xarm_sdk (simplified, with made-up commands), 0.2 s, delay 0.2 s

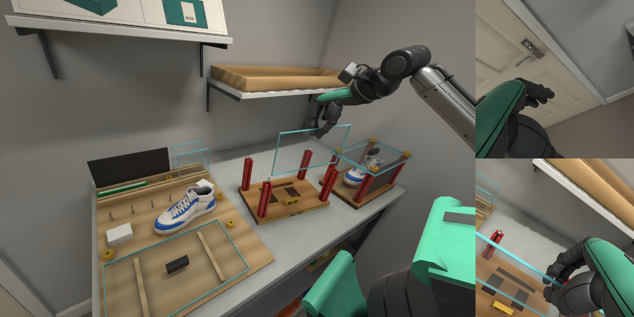R 339 -554 296, 9 -1 -100, 94 -33 9, 0, tips 15 39 124, 24 53 125, 6 53 125, -10 43 56, -22 42 51. L 445 286 371, 0 1 -100, -100 0 0, 96, tips 15 12 123, 21 -106 124, 4 -106 125, -13 -107 122, -28 -104 102. Base. Head -42 26. Camera 128 -61 492, 61 -60 -52, -66 -75 9
right.set_servo_cartesian([338.6, -554.3, 295.8, 174.9, -1.1, 70.9])
right.set_gripper_position(0)
right.move_thumb(15.0, 38.5, 123.8)
right.move_index(23.7, 53.4, 124.9)
right.move_middle(6.1, 53.2, 124.7)
right.move_ring(-9.9, 43.1, 55.7)
right.move_little(-21.8, 41.9, 50.9)
left.set_servo_cartesian([444.7, 285.5, 370.5, 180.0, 0.3, -89.9])
left.set_gripper_position(850)
left.move_thumb(15.1, 12.0, 123.1)
left.move_index(21.1, -105.7, 124.2)
left.move_middle(4.0, -106.2, 125.3)
left.move_ring(-12.5, -106.9, 121.5)
left.move_little(-28.1, -104.4, 102.2)
base.move(0.0, 0.0, 0.0)
head.move(-41.7, 25.9)

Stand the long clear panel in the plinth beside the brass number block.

right.set_servo_cartesian([337.6, -552.6, 286.3, 175.1, -0.7, 70.9])
right.move_thumb(15.1, 47.6, 120.7)
right.move_index(22.6, 48.6, 123.1)
right.move_middle(5.5, 48.8, 122.9)
right.move_ring(-10.0, 43.5, 55.6)
right.move_little(-21.5, 41.9, 50.9)
left.set_servo_cartesian([444.6, 285.5, 370.6, 180.0, 0.3, -89.9])
